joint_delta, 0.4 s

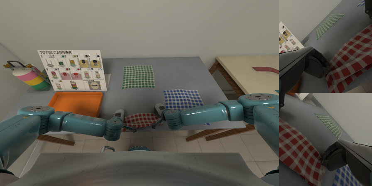R joints 63 38 -111 119 6 -71 98, 368 -119 14, 0 0 -100, 99 16 0, 0, tips 17 45 120, 21 58 123, 4 58 123. L joints 51 33 -103 121 2 -93 108, 329 110 13, 0 0 -100, -99 -16 0, 0, tips 16 -42 121, 21 -56 123, 4 -58 124. Torso joints 347. Base. Head 0 55. Camera 126 0 612, 57 0 -82, 0 -100 0

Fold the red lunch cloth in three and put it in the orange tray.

R496500499498497501501500t500509497i499490498m500496500 L498499500499500501500500t501491497i500508498m501506499 B500500500 E500500
